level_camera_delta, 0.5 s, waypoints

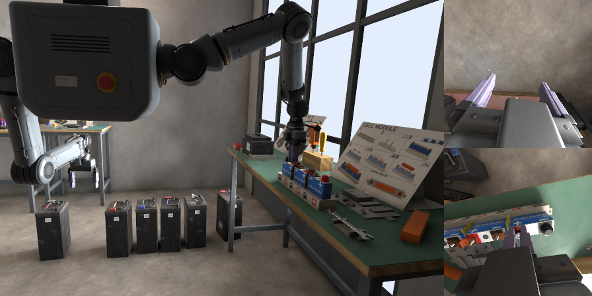R 303 240 1070, 0 100 -1, -20 1 98, 13. L -629 424 1188, 0 100 0, 100 0 6, 94. Base. Camera 1175, 1 19 98, 100 -3 0

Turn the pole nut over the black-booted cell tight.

R501500503500537500487 L500500500 B500500500
